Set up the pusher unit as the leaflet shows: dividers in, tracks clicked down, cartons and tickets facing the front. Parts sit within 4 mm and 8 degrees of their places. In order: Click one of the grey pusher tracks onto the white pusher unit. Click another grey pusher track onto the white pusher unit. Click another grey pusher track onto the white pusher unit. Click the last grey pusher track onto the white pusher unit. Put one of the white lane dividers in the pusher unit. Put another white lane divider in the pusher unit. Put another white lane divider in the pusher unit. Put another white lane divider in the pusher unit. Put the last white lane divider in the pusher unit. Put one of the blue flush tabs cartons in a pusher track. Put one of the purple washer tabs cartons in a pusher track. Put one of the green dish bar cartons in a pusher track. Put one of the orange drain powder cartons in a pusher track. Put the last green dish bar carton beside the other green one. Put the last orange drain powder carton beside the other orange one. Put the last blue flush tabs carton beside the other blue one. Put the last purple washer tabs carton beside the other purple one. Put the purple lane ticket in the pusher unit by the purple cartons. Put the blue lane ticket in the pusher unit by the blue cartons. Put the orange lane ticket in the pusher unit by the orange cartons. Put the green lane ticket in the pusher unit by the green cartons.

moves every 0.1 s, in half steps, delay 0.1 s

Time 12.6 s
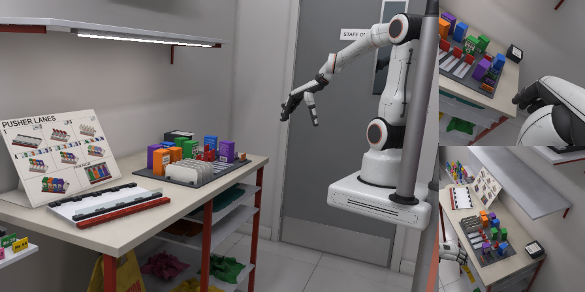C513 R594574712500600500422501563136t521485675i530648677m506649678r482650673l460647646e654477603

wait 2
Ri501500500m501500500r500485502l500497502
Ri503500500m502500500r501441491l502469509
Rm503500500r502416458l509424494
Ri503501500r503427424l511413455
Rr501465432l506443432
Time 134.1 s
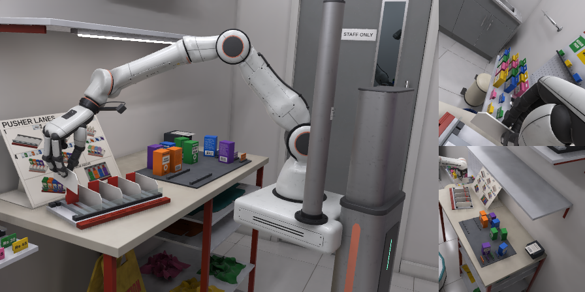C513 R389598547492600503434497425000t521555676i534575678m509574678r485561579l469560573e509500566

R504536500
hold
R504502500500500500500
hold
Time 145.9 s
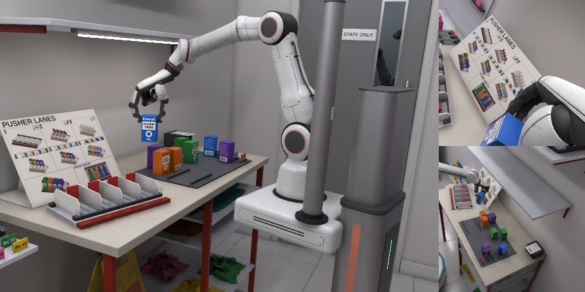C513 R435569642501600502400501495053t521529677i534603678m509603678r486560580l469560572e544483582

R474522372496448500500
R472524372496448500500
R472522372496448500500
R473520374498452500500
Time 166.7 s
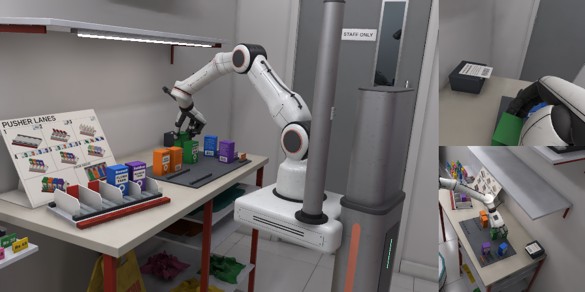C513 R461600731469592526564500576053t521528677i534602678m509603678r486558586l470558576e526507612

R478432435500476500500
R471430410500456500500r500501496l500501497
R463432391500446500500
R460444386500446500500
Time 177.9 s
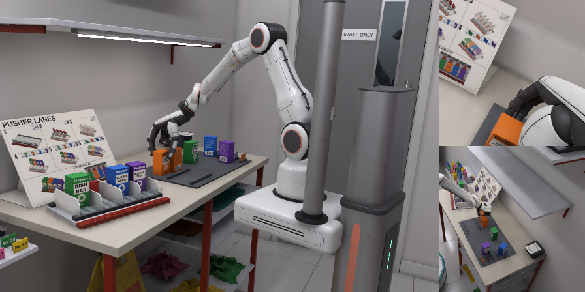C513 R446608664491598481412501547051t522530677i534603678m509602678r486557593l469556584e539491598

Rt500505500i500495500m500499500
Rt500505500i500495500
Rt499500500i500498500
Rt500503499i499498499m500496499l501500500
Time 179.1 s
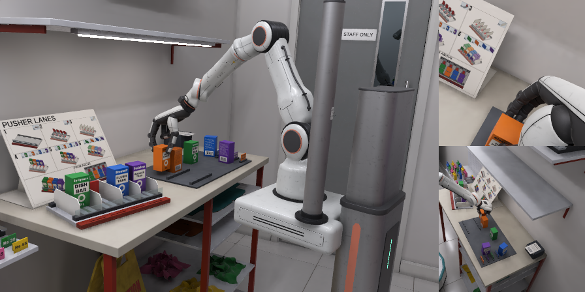C513 R446601664490598481412500547041t522535677i534597678m509596678r486557586l470557577e541489596

R498430482r500501496l500501497
R491436461
R482444431
R474448400r499502498l500501498
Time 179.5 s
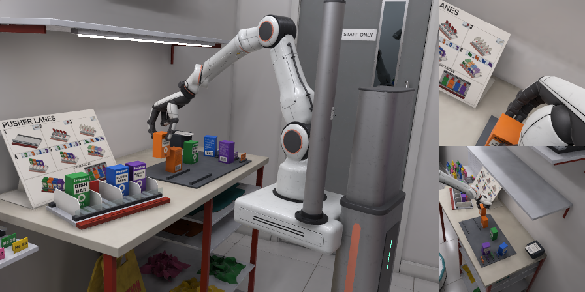C513 R445588660490598481412500547041t521535677i534597678m509596678r486558582l469559574e545485589

R471454377500502500500
R469458373500504500500
R467460373498504500500r500502499
R469460377498504500500
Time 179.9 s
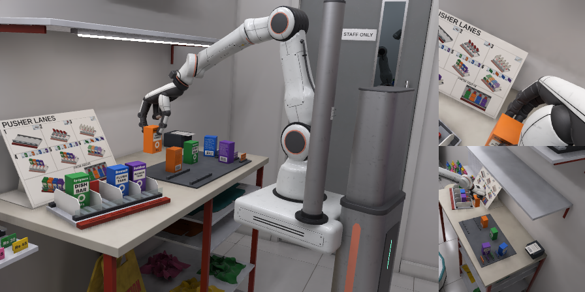C513 R439578636490598482413500549041t521535677i534597678m509596678r486560580l469560572e552480575

R469458373498504500500
R469456373498504500500
R469456373498504500500
R469458375498506500500
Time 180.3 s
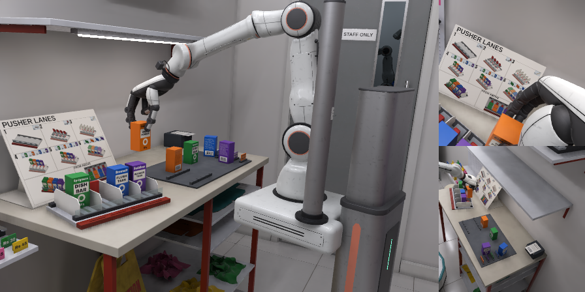C513 R431568605490598483415500552041t521535677i534597678m509596678r486561580l469560572e561477564

R471460377498506500500
R469460375496506500500
R469462375496506500500
R469470375498506500500
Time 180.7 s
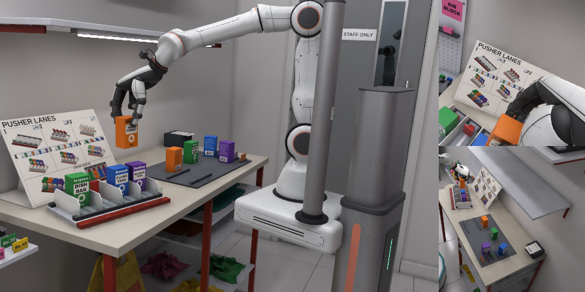C513 R426561582489598484417500556041t521535677i534597678m509596678r486561580l469560572e563477562

R470480381498506502500
R475494394498508502500
R484506421496506500500
R490514450496504500500
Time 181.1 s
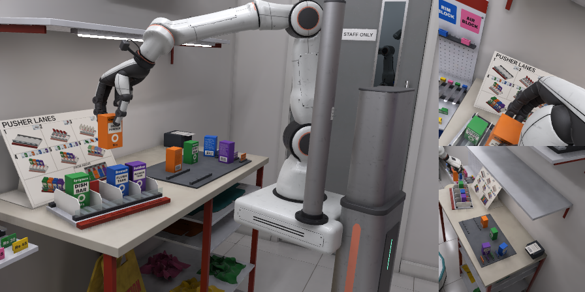C513 R419557556487598485421499561041t521535677i534597678m509596678r486561580l469560572e558477560

R497512479
R501504494
hold
hold
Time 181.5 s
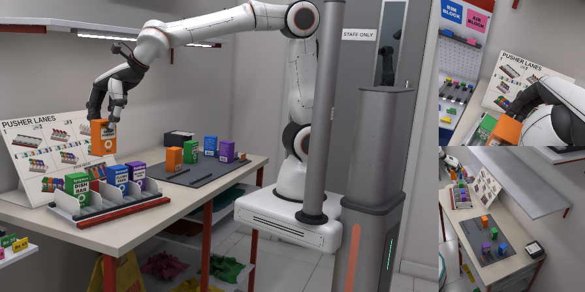C513 R418559549487598484422500563041t521535677i534597678m509596678r486561580l469560572e555478559

hold
hold
R504498502
hold
R504498502
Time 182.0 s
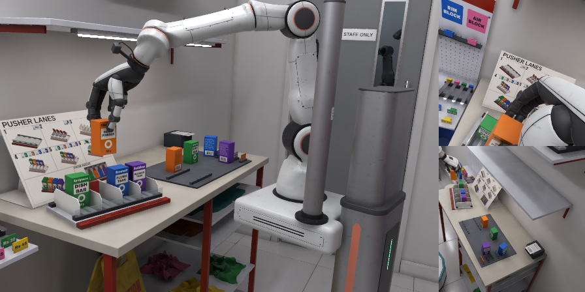C513 R418559549487598483422501562041t521535677i534597678m509596678r486561580l469560572e555478559

hold
hold
hold
B504497500
B514491500
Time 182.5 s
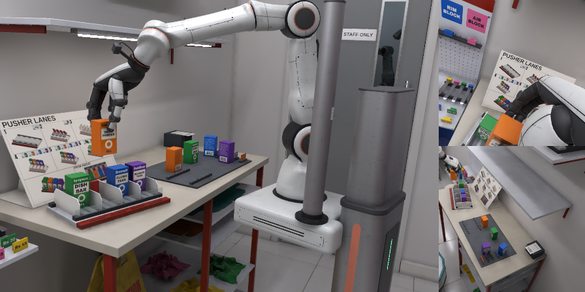C513 R418559549487598483422501562041t521535677i534597678m509596678r486561580l469560572e555478559

B527483500
B536477500
B537476500
B529481499
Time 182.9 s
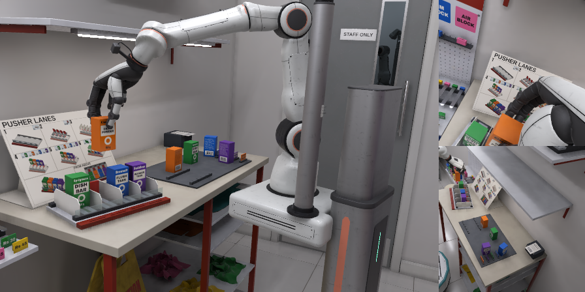C513 R414559563487598483422500562041t521535677i534597678m509596678r486561580l469560572e552478570

B516490499
hold
hold
hold
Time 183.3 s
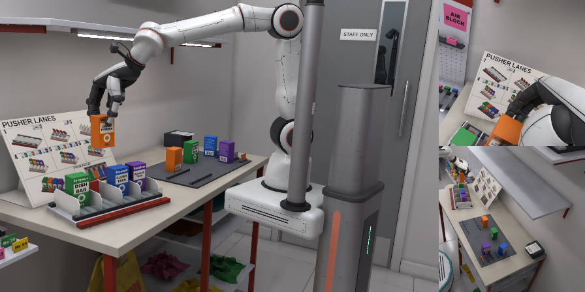C513 R411559570487598483422501562041t521535677i534597678m509596678r486561580l469560572e549478579

hold
hold
hold
hold
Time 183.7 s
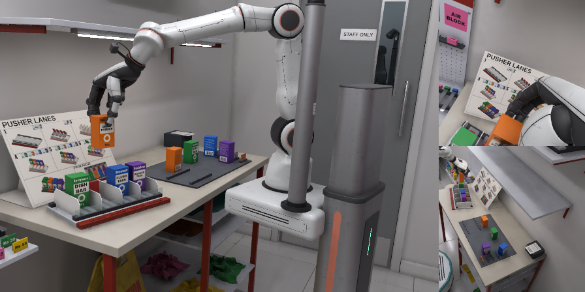C513 R411559570487598483422501563041t521535677i534597678m509596678r486561580l469560572e549478579

R499504492500502500500
R496512481500504500500
R497532479500504500500
R498550484502504500500
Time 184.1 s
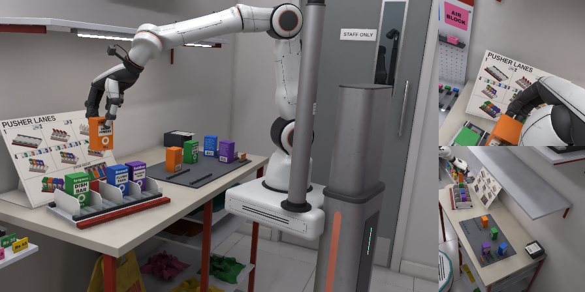C513 R410562567487598483423501564041t521535677i534597678m509596678r486561580l469560572e547478579

R499574492
R500590498500502500500
R502588502
R504572502500502502500
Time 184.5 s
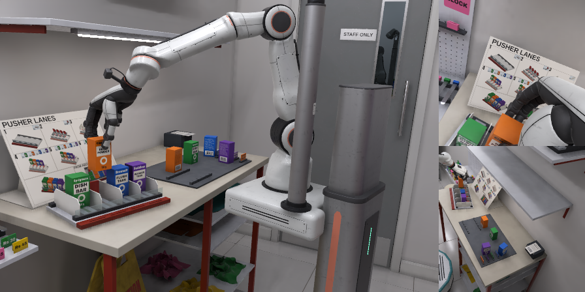C513 R410579566488598485424501566041t521535677i534597678m509596678r486561580l469560572e541479577

R504550502
R504530502
R502512502
hold
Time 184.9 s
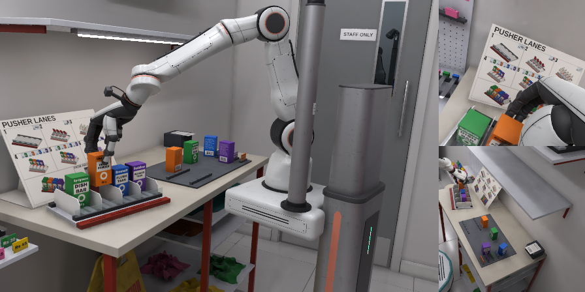C513 R410589566487598485425500566041t521535677i534597678m509596678r486561580l469560572e537481576

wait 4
R502496500
hold
hold
hold
R497520506500498500500
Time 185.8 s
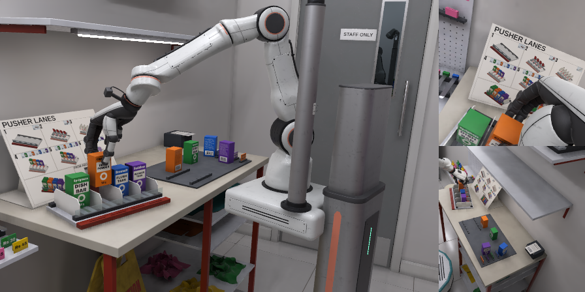C513 R410589566487598485425500566041t521535677i534597678m509596678r486561580l469560572e537481576

R493544511
R495558511
R497554506500500502500
R500540502
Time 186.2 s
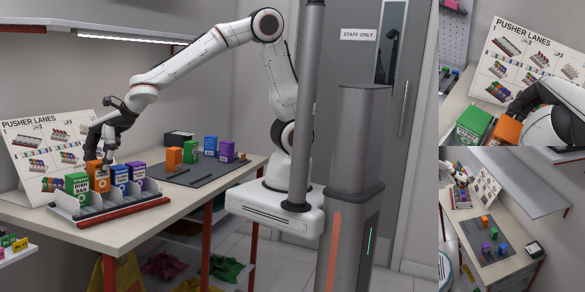C513 R408597567487598485424500565041t521535677i534597678m509596678r486561580l469560572e532482576

R502524502
hold
hold
R502502500t500507499m500496499
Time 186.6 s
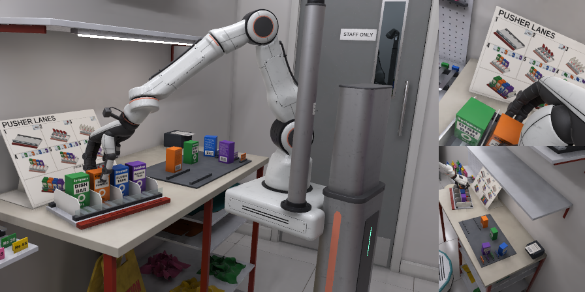C513 R408604568486598484424500565040t521535677i534596678m509596678r486561580l469560572e529484575

Rt500502500i500499500m500499500
Rt500499500i500501500m500501500
R502500500t500499500i500502500m500502500
R504498500t500498500i500502500m500502500
R502492500t500498500i500503500m500503500
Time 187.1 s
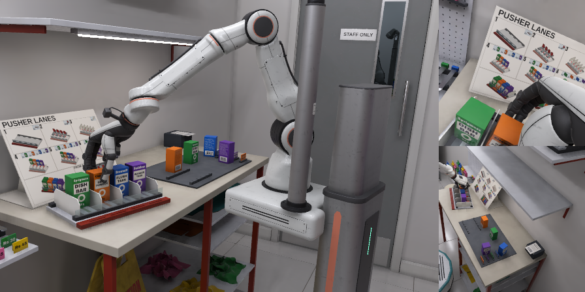C513 R408604568486598485424500565044t521533677i534598678m509598678r486561580l469560572e529484575

R502482500t500495500i500506500m500506500r500499502l500499502
R502472500t500490500i500511500m500511500r500500505
R504456500t500488500i500512500m500513500r500497508l501497507
R503446504t500492500r500498505l502496506
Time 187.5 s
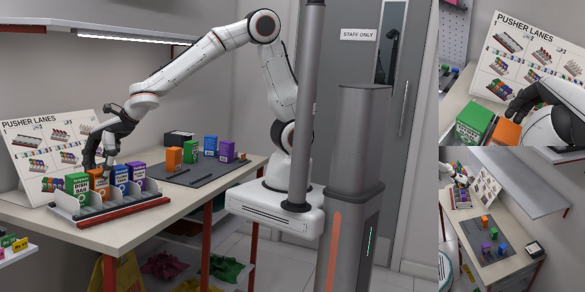C513 R408598568486598485424500565064t521524677i534609678m509609678r486560584l469558575e532482576

R508454515r500496506l501498507
R518470534500504500500r500497505l501499505
R534482567498512502500l500501504
R547488594498522502500r500500503l501500503
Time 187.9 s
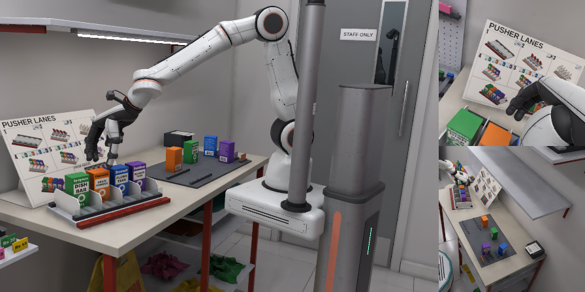C513 R410591573486598485426499567072t521520677i534612678m509613678r486556591l470555582e536481577

R556494614498528502500r500501502
R558498620498530504500
R558500620498528504500r500501501
R560500620500530502500
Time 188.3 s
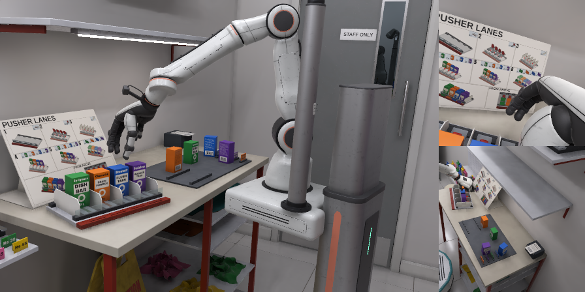C513 R421590597480597485441500580072t521520677i534613678m509613678r486557593l470556584e546478581

R560498620500532502500
R561498623500534504500
R561498623500534504500
R560496618501536504500
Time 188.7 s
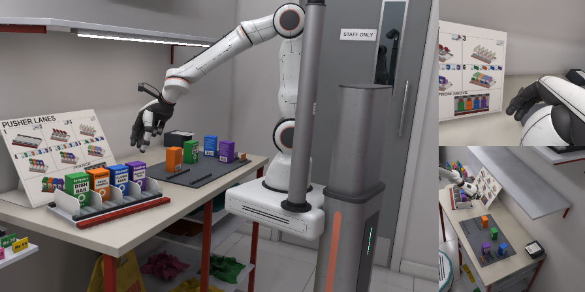C513 R433590623474596488461501592072t521520677i534613678m509613678r486557594l470556584e553477583

R560494620501538504500
R560494620501538504500
R560494620501538504500
R560494620501538504500
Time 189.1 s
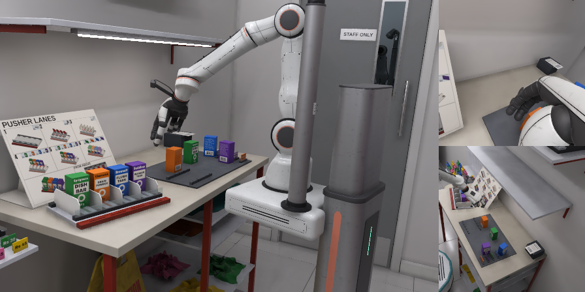C513 R446589653467594496490501599072t521520677i534613678m509613678r486557594l470556584e555477585

R558496618503538504500
R559500622504538502500
R558504620504538502500
R558508620503538504500
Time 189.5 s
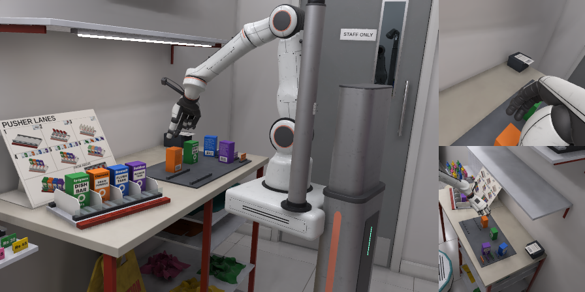C513 R458589679464593505517501599072t521520677i534613678m509613678r486557594l470556584e551478590

R558512618503536504500
R558516616504534502500
R550518603506532503500
R543520590506528503500
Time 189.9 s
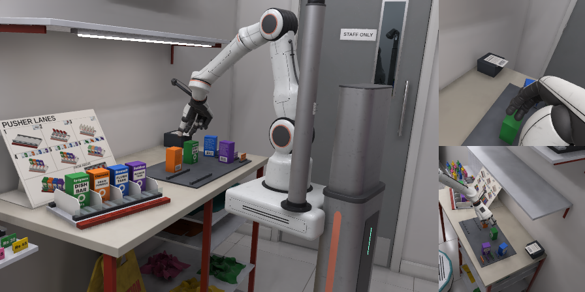C513 R469592704464592514540502592072t521520677i534613678m509613678r486557594l470556584e545480599

R532520566504518500500
R519518539
R510510517
hold
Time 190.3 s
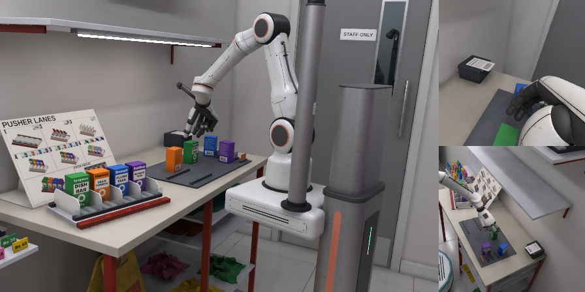C513 R474596714464592518547501588072t521520677i534613678m509613678r486557594l470556584e542483606

hold
R500498498502500500500
hold
hold
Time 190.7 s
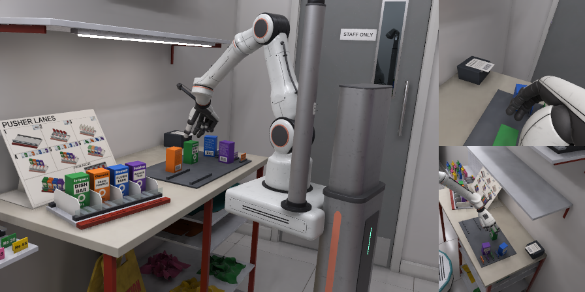C513 R474596714465592519547500588072t521520677i534613678m509613678r486557594l470556584e542483606

hold
hold
R500498498
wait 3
R502516498
R502534496500502500500
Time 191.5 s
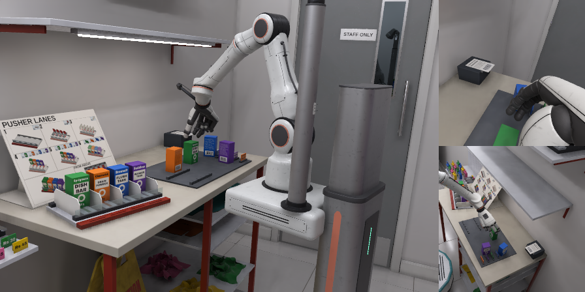C513 R474596714464592519547500588072t521520677i534613678m509613678r486557594l470556584e542483605

R502548498
R502548498
R502540498
R502524498
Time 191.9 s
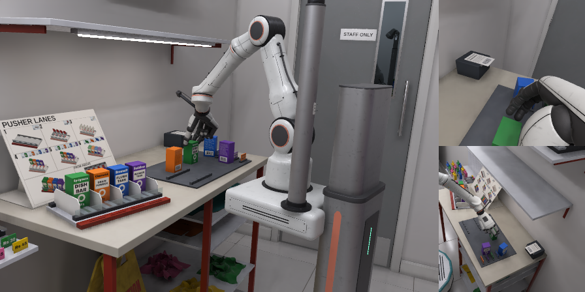C513 R474607714465592519547500588072t521520677i534613678m509613678r486557594l470556584e537485610

hold
R502502498
hold
hold
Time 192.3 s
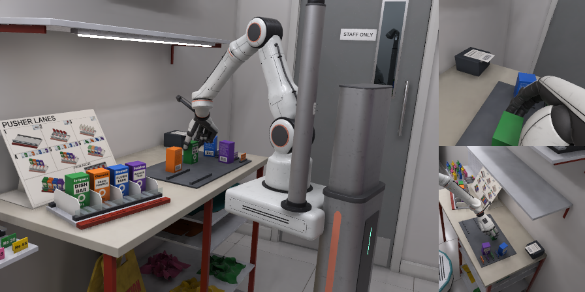C513 R474609714465592519547500588072t521520677i534613678m509613678r486557594l470556584e537486611

Rt500505500i500495500m500494500
hold
Rt500505500i500495500m500494500
Rt500504500i500494500m500494500
Rt500504500i500494500m500494500
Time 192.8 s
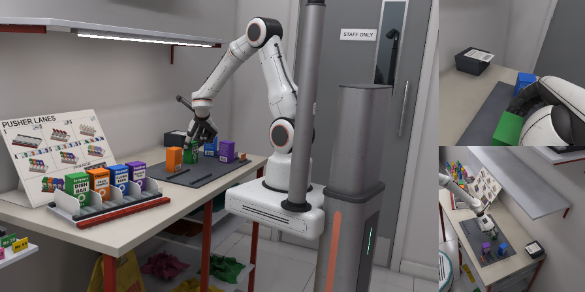C513 R474609714465592519547500588062t521524677i534608678m509608678r486557594l470556584e537486611

Rt500504500i500494500m500494500
Rt500500499i500499500m500500499
Rt500504499i500498499m500498499
Rt500508499i499497499m500497499r500501496l500501497
Rt501511499i499495499m500495499r500500496l501500496
